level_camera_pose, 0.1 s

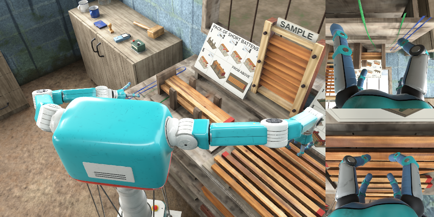R 572 1157 844, -1 100 1, -13 1 -99, 57, tips 0 -35 123, 35 0 123, 0 35 123, -35 0 123. L -251 1161 1240, 61 64 47, -79 54 30, 100, tips 0 57 123, 90 0 114, 0 -57 123, -90 0 114. Base. Camera 2093, -4 71 70, 100 6 0
R643789461499600501487501401057t500500500i500500500m500500500r500500500 L437790560561564547421554530100t500500500i500500500m500500500r500500500 B500500500

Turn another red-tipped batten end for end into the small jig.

R644792459499600501487501401057 L437790560561564546421554529100i504500496r496500497
